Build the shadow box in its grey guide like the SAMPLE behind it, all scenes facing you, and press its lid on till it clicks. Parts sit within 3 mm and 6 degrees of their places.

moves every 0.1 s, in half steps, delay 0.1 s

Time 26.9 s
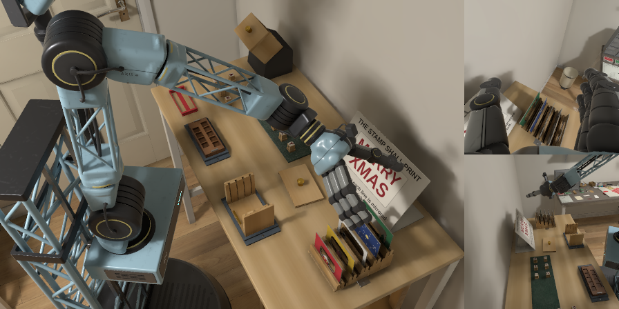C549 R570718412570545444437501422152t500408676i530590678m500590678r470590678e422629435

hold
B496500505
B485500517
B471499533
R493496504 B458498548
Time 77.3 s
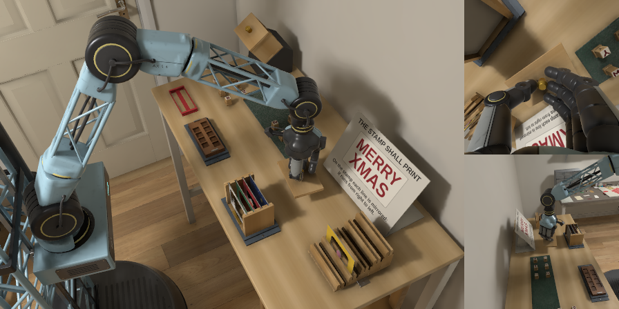C549 R534767470501600500535500594017t500480675i530514677m500520678r470515677e430650464

R452414469500494503500t500505499
R439430459500494500500t500506498i500499500m500493498r500499500
R425450453500494500500t500507497r500498499
R417464447499494501500t500508497i500498499m500491497
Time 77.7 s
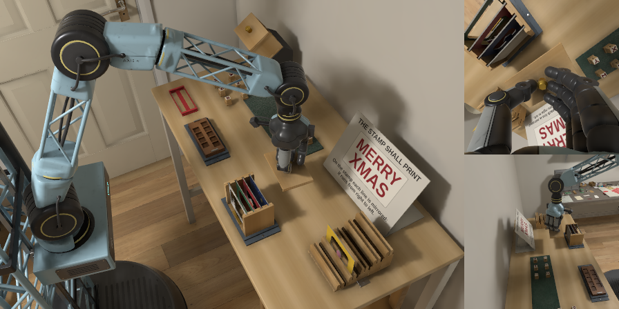C549 R523750463501600501531499595016t500480675i530514677m500520679r470515677e417641457

R414480444499494501500t500509497i500498499r500498499
R414490444499494501500
R422502450500494503500t500509497i500498500m500490497r500498500
R437510459500494503500
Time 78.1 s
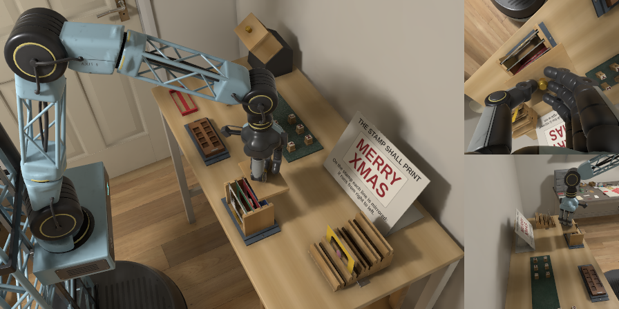C549 R505747452501600501527499596016t500481675i530512676m500520679r470513676e400634448

R455518472499494501500
R470518481499496501500
R486516491t500506498m500490497
R496512496t500503500i500502501m500492498r500502501
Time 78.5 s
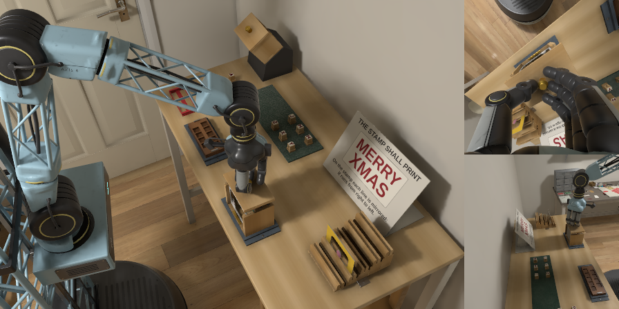C549 R497750447500600500524499597016t500482675i530511676m500521679r470512676e392632444

R497506500500498500500t500501500i500503501m500493498r500503501
Rr500503501
Rm500494498
Rt500502499i500502500
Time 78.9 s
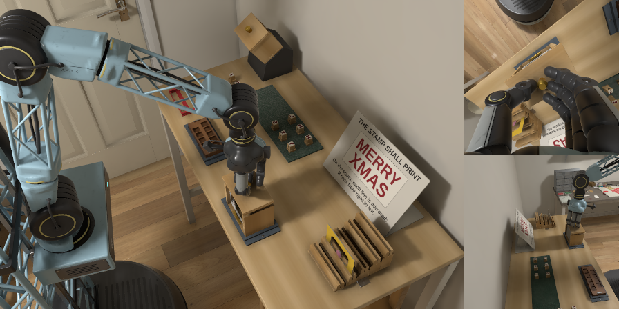C549 R496751447500600500523499597017t500480676i530513677m500520679r470514677e392632444

R501500499
R501504499r500501500
R504510499t500504499
R503514500i500499500m500494498
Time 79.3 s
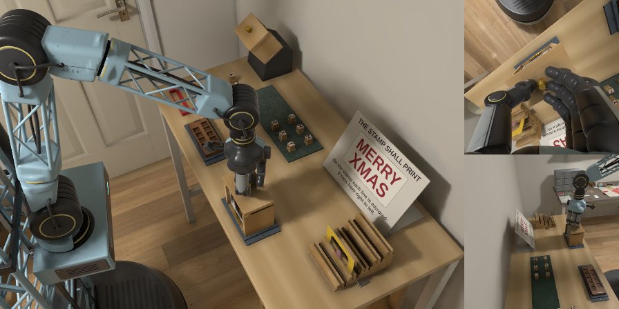C549 R497752446500600500523500597017t500479676i530515677m500520679r470515677e392632444

R500514500t500505498r500499500
R500510500
R500506500
R500506500t500504499
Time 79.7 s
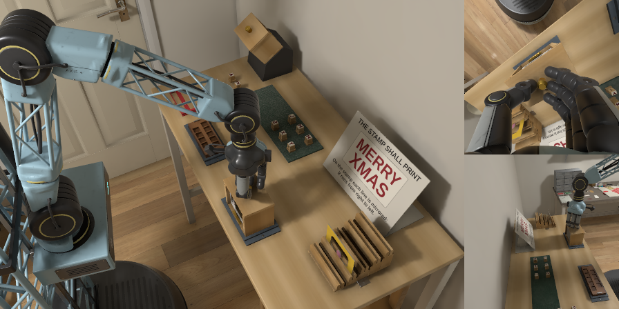C549 R497754446500600500523500597016t500480676i530514677m500520679r470515677e394632444

R500504500
R500502500
hold
hold
R500504500t500503499r500501500
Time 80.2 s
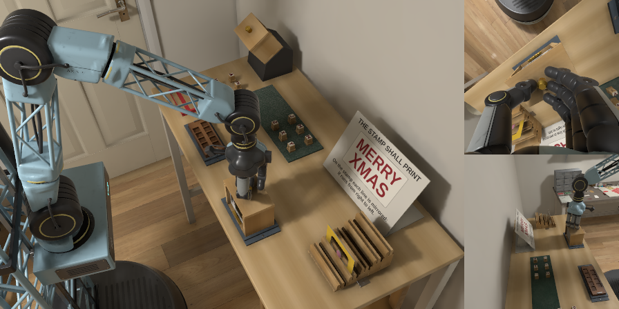C549 R497755446500600500523500597017t500480676i530514677m500520679r470514677e395632444

R499508501499500501500
R499510501
R499510501
Rt500505498m500493498r500499500
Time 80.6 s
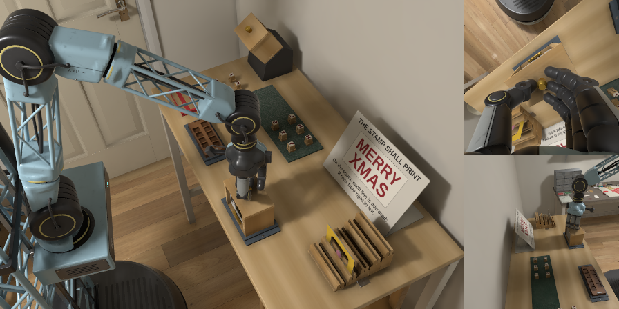C549 R497756447500600500523500597017t500479676i530514677m500519678r470515677e395632445

Rt500507498i500499500r500498500
R500506500t500509497i500498499m500492498r500497499
R500502500t500510496i500497499m500491497r500497499
R500496500t500511496i500497499m500490497
R500492500t500510497
Rt500507498i500500501m500491497r500501500
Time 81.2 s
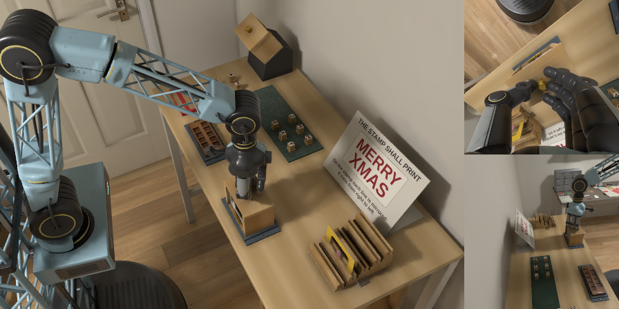C549 R497756447500600500523500597016t500481675i530511676m500520678r470512677e395632445

Rt500503499i500503501m500493498r500502501
Rt500501500m500494498r500503501
Rt500501500i500503501r500503501
hold
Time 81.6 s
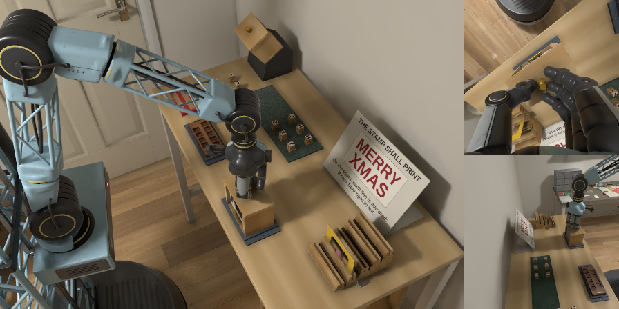C549 R497755447500600500523500597016t500480676i530513677m500520679r470514677e395632445

R499494499
R499490499501498499500
R499496499
R500504500
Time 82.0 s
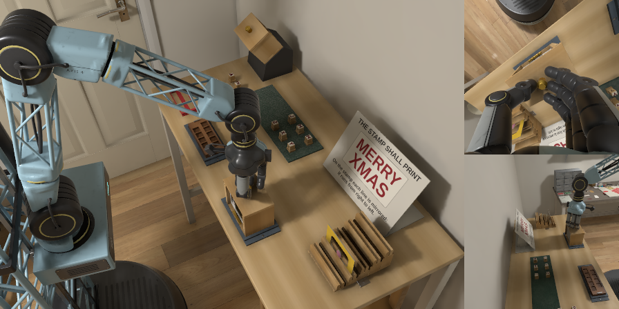C549 R497754447500600500522500597017t500479676i530514678m500520678r470515677e394632444

R501510501
R500508500
R499510499
R500512500
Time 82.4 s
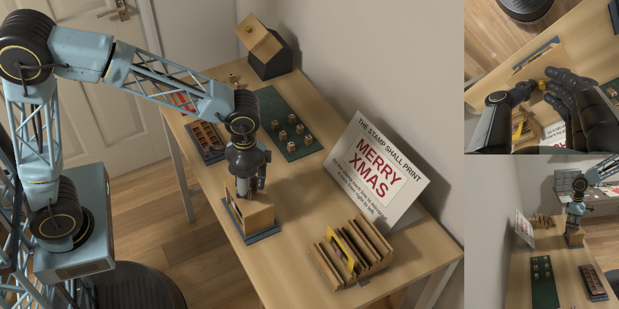C549 R497756447500600500522500598017t500479676i530514678m500520678r470515677e395632444

R500516500
R500520500
R500520500t500504499m500495499
Rt500506498i500499499m500493499r500499500
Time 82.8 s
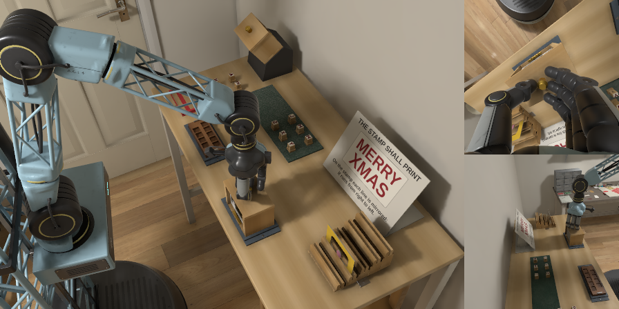C549 R497756446500600500522500598017t500480676i530514678m500520678r470515677e395632445

R500512500t500508497i500498499m500492498r500498499
R500504500t500510497i500497499m500491498r500497499
R499498499t500511496i500497499r500497499
R499492499m500490498
Rt500509497m500490498
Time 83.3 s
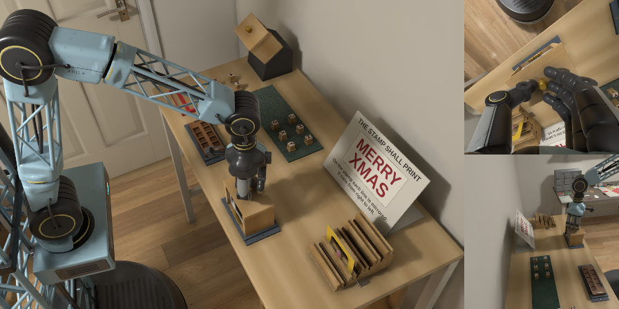C549 R497756446500600500522500598016t500481675i530511677m500520679r470513677e395632444

Rt500505498i500501500m500491497r500501500
Rt500504498m500491497
Rt500503499i500502501m500492498r500502501
Rt500502499i500502501m500493498r500502501
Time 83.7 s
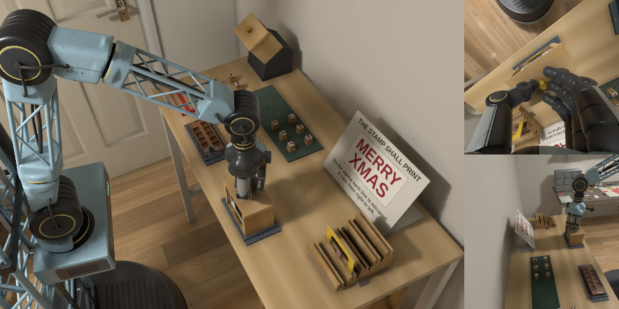C549 R497756446500600500522499598016t500482675i530511676m500521679r470513677e394632444

Rt500503499
R500500500
hold
R500502500t500503499m500495498
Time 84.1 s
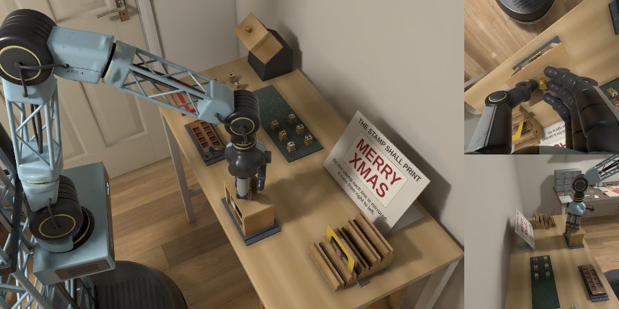C549 R497756446500600500522500598017t500480676i530513677m500520679r470514677e395632444

Rt500501500m500498500
Rt500499500m500501500
Ri500501500r500501500
Rt500499500i500502500m500501500r500502500
Rt500499500i500502500m500501500r500502500
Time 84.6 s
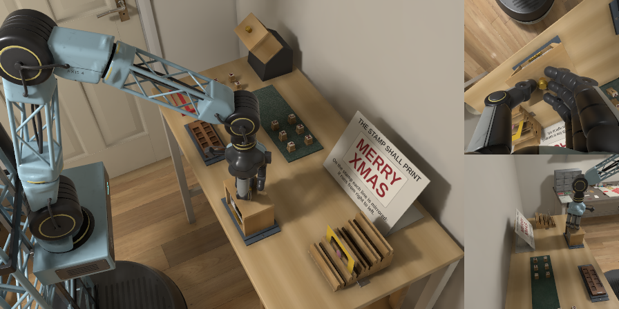C549 R497756446500600500522500598020t500479676i530514677m500522680r470516677e395632444

Rt500497500i500504500m500503500r500504500
Rt500494499i500509500m500505499r500507500
Rt500495500i500509501m500503499r500507501
Rm500501499
Rr500503500
